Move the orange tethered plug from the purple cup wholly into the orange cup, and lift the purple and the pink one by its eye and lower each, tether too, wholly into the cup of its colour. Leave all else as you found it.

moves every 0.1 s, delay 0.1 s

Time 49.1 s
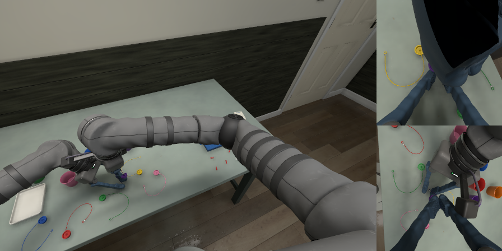C546 R431628321472594519444468577000e530583325 L432657320556583499497500400014e358590247

hold
hold
hold
hold
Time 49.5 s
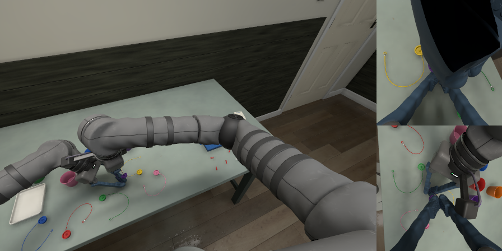C546 R432628321472594519444468577000e530583325 L432657320556583499497500400000e359590247

hold
hold
R505510500
R510521500e512518496
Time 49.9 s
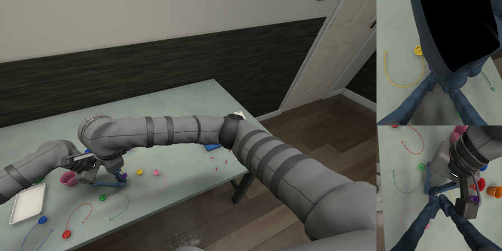C546 R432628321472594519444468577000e530583325 L432657320556583499497500400000e359590247

R514529500
R514529499500500500516
R510520499
hold
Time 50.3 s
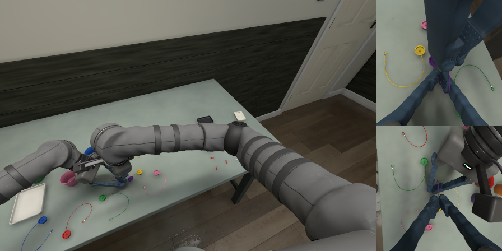C546 R436637321472594519444468577000e535590324 L432657320556583499497501400000e358590247

hold
R500501500
hold
hold
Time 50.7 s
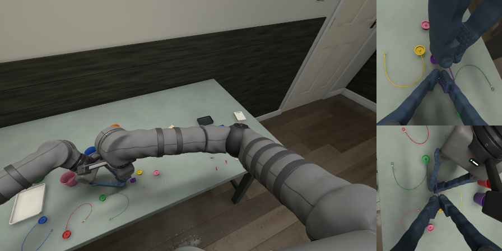C546 R437638320472594520444468577000e536591323 L432657320556583499497500400000e359590247

hold
hold
hold
R502499500500500500504 L500498500500500501500
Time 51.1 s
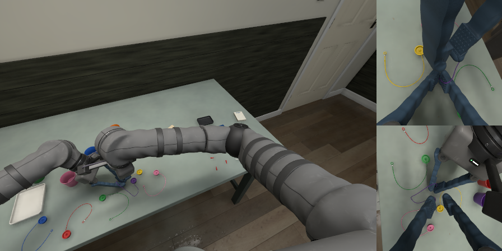C546 R437638320472594519444468577016e535591323 L432657320556583499497500400000e359590247

R509493500 L501488501501501505500
R519485500499502500500 L502474502501503512500
R537479502494512498500 L505457504502505523500
R554478503489523496500 L507442507503507532500
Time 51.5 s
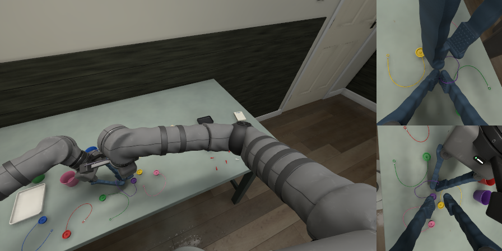C546 R442634320473594519447469579020e540588326 L433650320547588499495501400000e358586250

R571480506486530495500e549470519 L507432509503508536500
R582483507486530494500e561469516 L506426510503508536500
R588486509487528494500e570471511 L504423508501506529500
R590488510489525493500e574472505 L502423507500504521500
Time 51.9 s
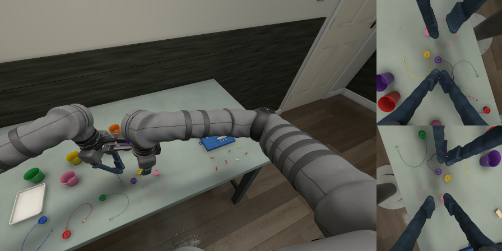C546 R466628323483598512474484595020e558579331 L435627323511599500486502401000e363572271

R591490510491522493500e577475497 L499425509
R591491510492519494500 L496429513499501505500
R591492511493517494500 L493439520499501502500
R591492512494516494500 L490452527
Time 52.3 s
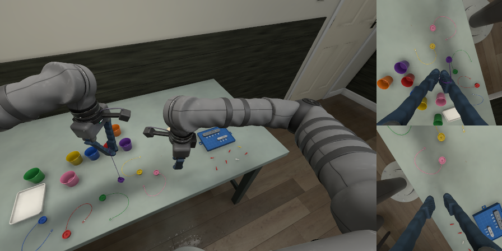C546 R492626326490599507494492600020e578573330 L435606326501600500484500401000e366557279

R590492512495515494500e577481469 L486471536
R589493511495514495500 L483486544
R582493510496512495500 L480496553
R572494509497510496500 L478499560
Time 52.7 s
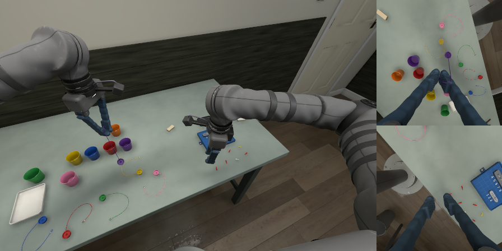C546 R522623330496600503511498599020e604567321 L430596338501600499484499401000e369549283

R557495508498508496500 L478500560
R543496506498506497500 L479500555
R526497504 L482501546
R513499502 L485501539
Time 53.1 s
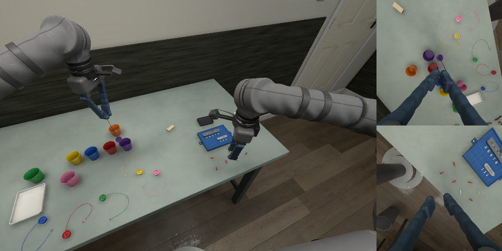C546 R540621332499600501520500598020e620563309 L423596357501600498484499401000e376550290

L489501530
L492501523
L495501514
hold
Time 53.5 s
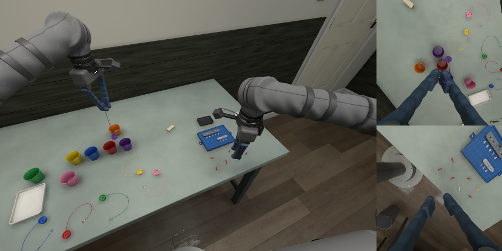C546 R542621332500600500520500598020e622562308 L420596367500600499484499401000e381551295

hold
hold
hold
hold
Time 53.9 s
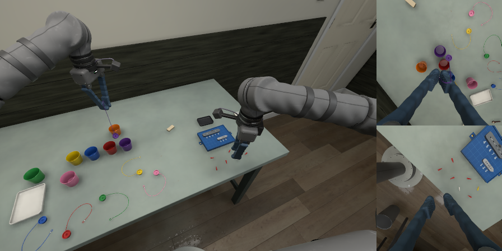C546 R542621332500600500520500598020e622562308 L419597368500600500484500401000e382551296

hold
hold
hold
hold
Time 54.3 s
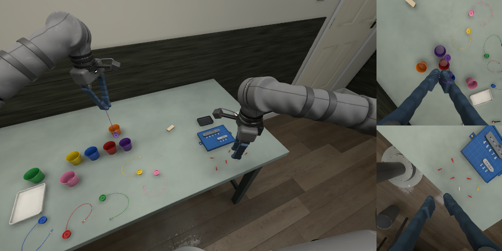C546 R542621332500600500520500598020e622562308 L419597368500600500484500401000e382551296

hold
hold
hold
hold
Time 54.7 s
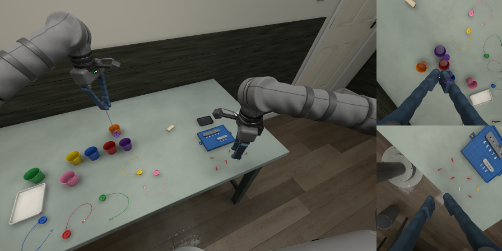C546 R542621332500600500520500598020e622562308 L419597368500600500484500401000e382551296

hold
hold
hold
hold
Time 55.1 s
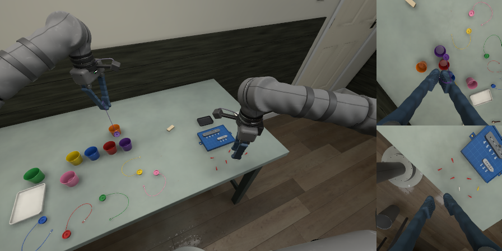C546 R542621332500600500520500598020e622562308 L419597368500600500484500401000e382551296

hold
hold
hold
hold
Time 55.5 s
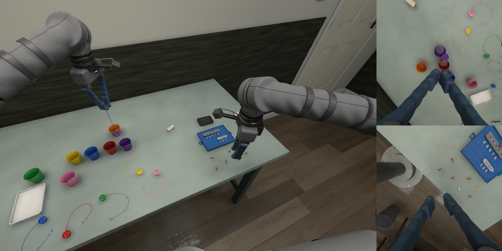C546 R542621332500600500520500598020e622562308 L419597368500600500484500401000e382551296

hold
hold
hold
hold
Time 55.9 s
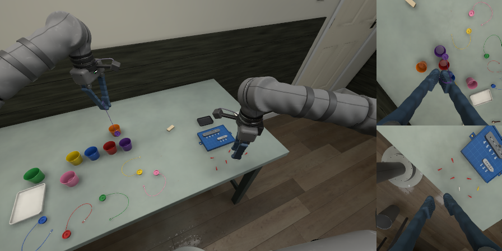C546 R542621332500600500520500598020e622562308 L419597368500600500484500401000e382551296

hold
L500506502
L501513504
L502519506
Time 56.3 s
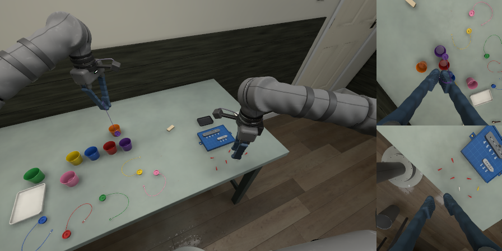C546 R542621332500600500520500598020e622562308 L419597368500600500484500401000e382551296

L502521507
L502521507
L502520508
L502520508
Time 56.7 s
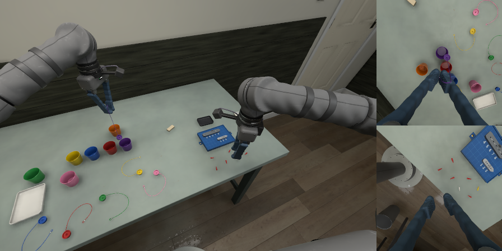C546 R542621332500600500520500598020e622562308 L420605370500600499484499401000e384556297

L501521507
L501524505e504519501
L501527502
L501529501
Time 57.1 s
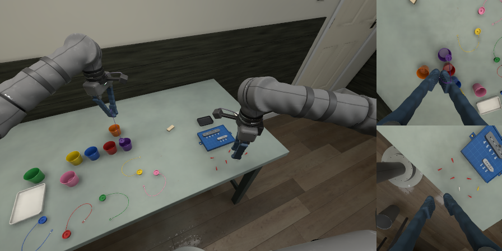C546 R542621332500600500520500598020e622562308 L420613372500600499484499401000e386562298

L500530500501500501500
L498526500502500505500
L496519501502500510500
L495511501503500516500
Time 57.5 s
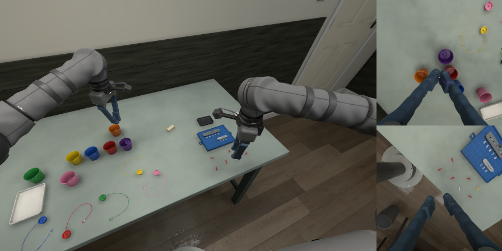C546 R542621332500600500520500598020e622562308 L420621372496600501484500401000e387567297

L494505501503500520500
L493501501504500522500
L493500501504500522500
L494499501504500522500
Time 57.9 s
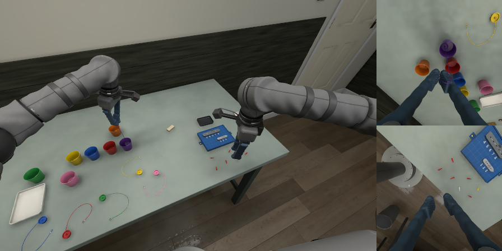C546 R542621332500600500520500598020e622562308 L418623373473596505484500401000e390565300

L494497501504500522500
L494495501503500523500
L494495501503500523500
L495494501503500521500
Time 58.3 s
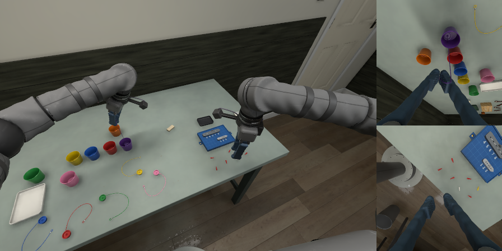C546 R542621332500600500520500598020e622562308 L416622373452588508484500401000e394564302

L496494501503500517500
L498496501502500511500
hold
hold
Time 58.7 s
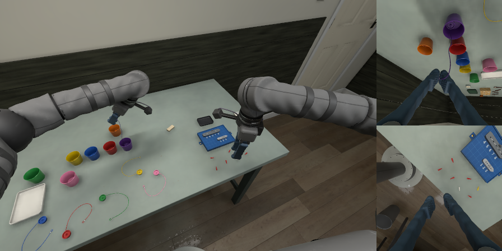C546 R542621332500600500520500598020e622562308 L415620373437577511484500401000e400561305

L500500500
hold
hold
hold
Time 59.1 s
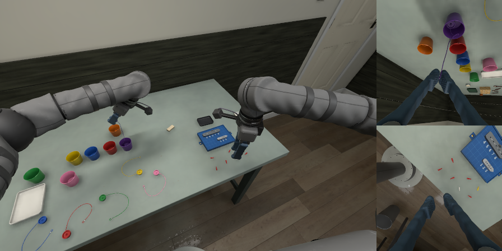C546 R542621332500600500520500598020e622562308 L415620373437577511484500401000e400561305

hold
hold
hold
hold
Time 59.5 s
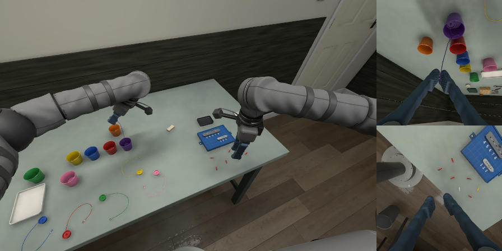C546 R542621332500600500520500598020e622562308 L415620373437577511484500401000e400561305

hold
hold
L503502502499500496500
L506504504498500491500
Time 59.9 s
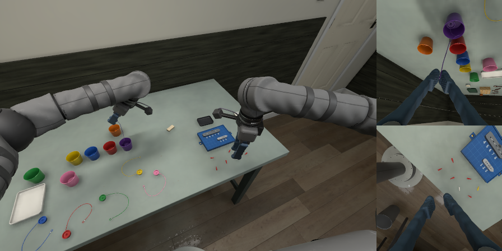C546 R542621332500600500520500598020e622562308 L415620373437577511484500401000e400561305

L508509504497500485500
L507514503497500481500
L505517502498500481500
L502519501498500483500
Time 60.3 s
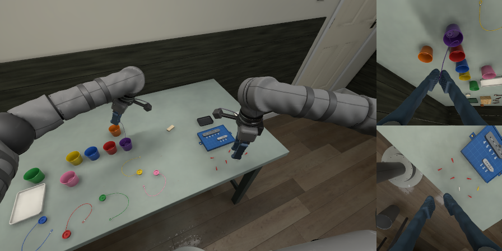C546 R542621332500600500520500598020e622562308 L417623375450586508484499401000e398563305

L501520501498500486500
L501519500498500489500
L501514500499500493500
hold
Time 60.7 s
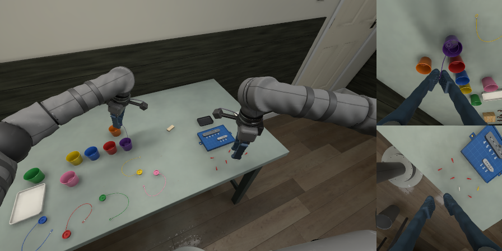C546 R542621332500600500520500598020e622562308 L418630375464593505484499401000e395568302

hold
hold
hold
L500505496500500496500
L500510491499500492500
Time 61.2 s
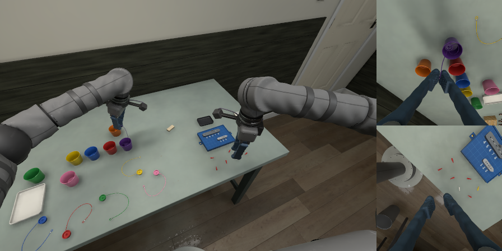C546 R542621332500600500520500598020e622562308 L418631375466594505484500401000e394569301

L500515488498500488500
L501518488498500487500
L503519490498500487500
L504520490498500487500
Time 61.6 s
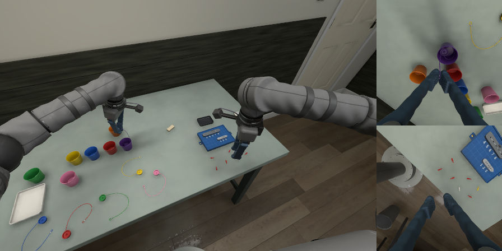C546 R542621332500600500520500598020e622562308 L418636371480598503484500401000e389573297

L506520492498500487500
L507520493498500488500
L507518494498500489500
L507516495499500490500
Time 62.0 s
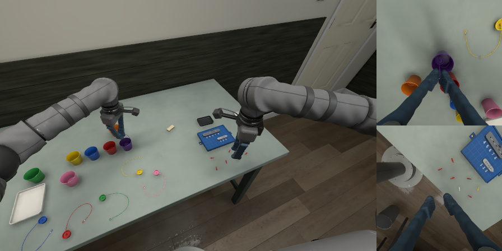C546 R542621332500600500520500598020e622562308 L420643368493600501484500401000e386578293

L505511497
L503506499500500496500
L501501500
hold
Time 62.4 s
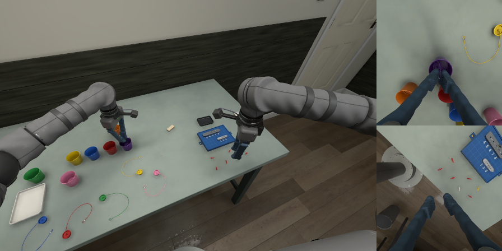C546 R542621332500600500520500598020e622562308 L422646368500600501484500401000e386580292

hold
hold
L502502499
L505503499
L506505498
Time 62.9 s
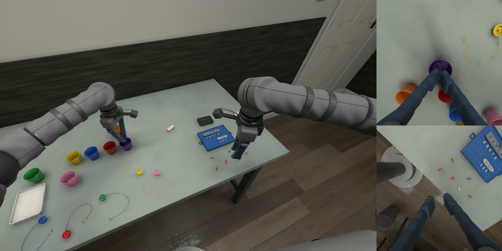C546 R542621332500600500520500598020e622562308 L422646367500600501484500401000e386580292

L505507499
L502508499
L501509500
L500508500
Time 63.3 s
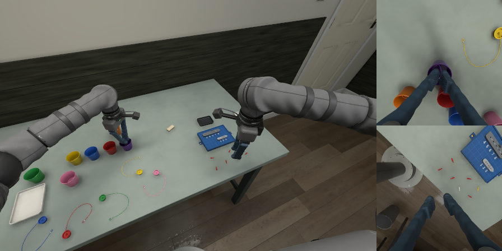C546 R542621332500600500520500598020e622562308 L423648367500600500484500401000e386581292

L500508500
hold
L500503500500500500510
hold
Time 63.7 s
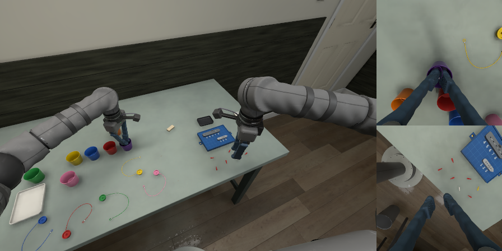C546 R542621332500600500520500598020e622562308 L423650367500600500484500401000e387583292

L500499500
L500493500
L500486500500500500496
L500480500
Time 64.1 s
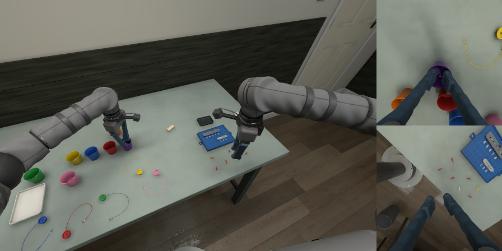C546 R542621332500600500520500598020e622562308 L423650367500600500484500401012e387582292

L500478500500500500495
L500477500
L500479500500500500504
L500484500
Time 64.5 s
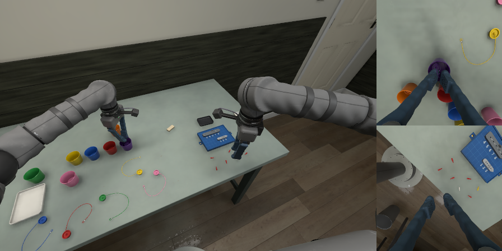C546 R542621332500600500520500598020e622562308 L423641367500600501484501401004e385578292

hold
hold
hold
hold
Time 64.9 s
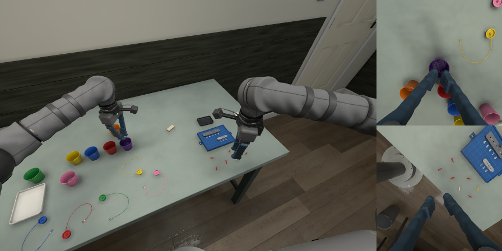C546 R542621332500600500520500598020e622562308 L423639367500600501484501401007e385577293

hold
hold
hold
hold
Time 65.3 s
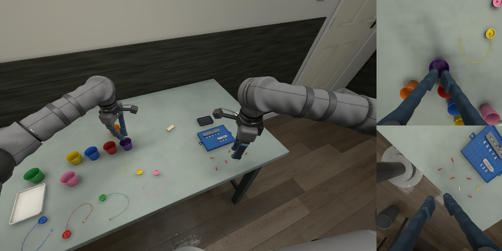C546 R542621332500600500520500598020e622562308 L423639367500600501484501401007e385577293

hold
hold
hold
hold
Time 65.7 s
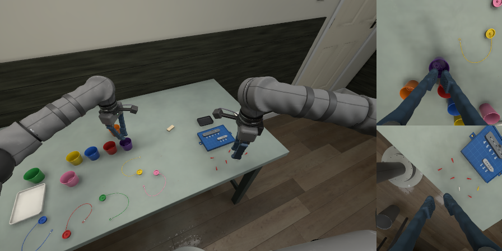C546 R542621332500600500520500598020e622562308 L423639367500600501484501401007e385577293

hold
hold
L501502511500507500533
L502504520499514499500
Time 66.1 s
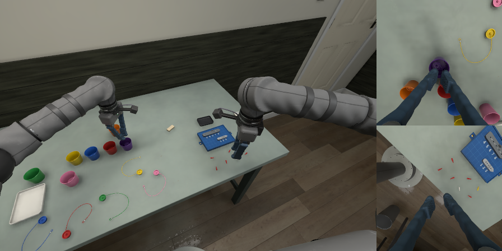C546 R542621332500600500520500598020e622562308 L423639367500600501482501402007e385577293

L503511524499521499500
L503516520499524500500
L501519512500518500500
L501518506501511500500
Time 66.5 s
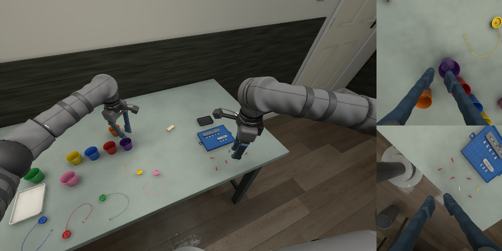C546 R542621332500600500520500598020e622562308 L424643374500600499462499408036e392578297

L502517501
L504515498
L504515498
L504515498
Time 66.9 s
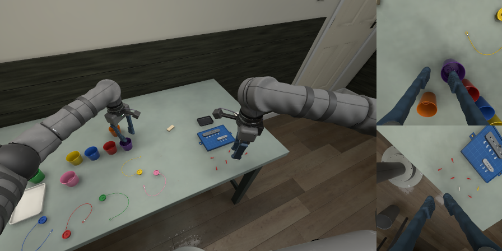C546 R542621332500600500520500598020e622562308 L425649375501600500456500410040e394582297

L503515499
L502513499
L502509499
L501504499
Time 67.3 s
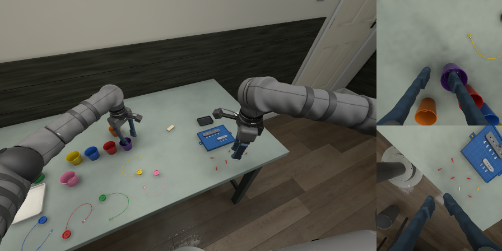C546 R542621332500600500520500598020e622562308 L426653374501600500456500410040e395584297

L501494500
L501485500
L500478500
L500476500
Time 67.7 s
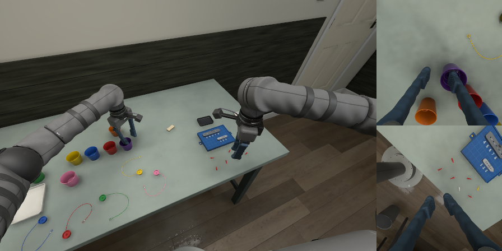C546 R542621332500600500520500598020e622562308 L426650374501600500456500410040e394583297

L500475500
L500475500
L499476500
L500477500
